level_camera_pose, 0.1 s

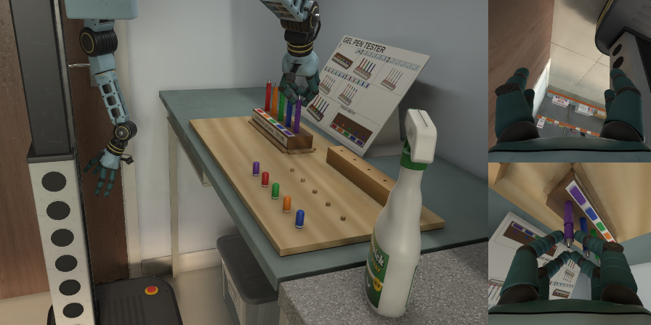R 156 260 1039, 15 91 40, -93 0 36, 13, tips 19 -16 131, 19 14 131, -19 8 132, -19 -6 132. L -499 680 1343, -51 86 -8, 55 25 -79, 112, tips 19 66 131, 19 -66 131, -19 -66 131, -19 66 131. Base. Camera 1323, 2 40 92, 100 -5 0
R539565510515591540407500536013t500500500i500500500m500500500r500500500 L375670586449586492555525421112t500500500i500500500m500500500r500500500 B500500500

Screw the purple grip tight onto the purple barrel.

R540565509524591534419500559000t500508497i500489496m500491495r500509495
